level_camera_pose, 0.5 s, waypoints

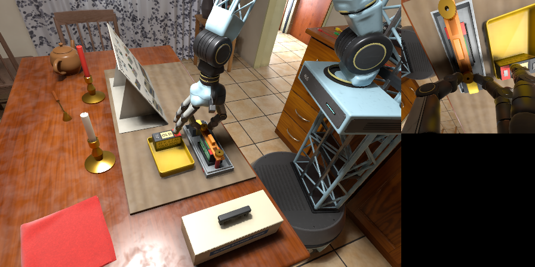R 51 545 631, 0 100 0, -100 0 -6, 20, tips 0 -23 175, 30 100 174, 0 21 177, -30 99 175. Camera 648, 5 68 73, 100 -7 0
R513636408500600500400500494020t500500500i500500500m500500500r500500500

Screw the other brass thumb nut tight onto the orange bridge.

R513636408500600500444500583005t500512496i500496502m500481492r500495502
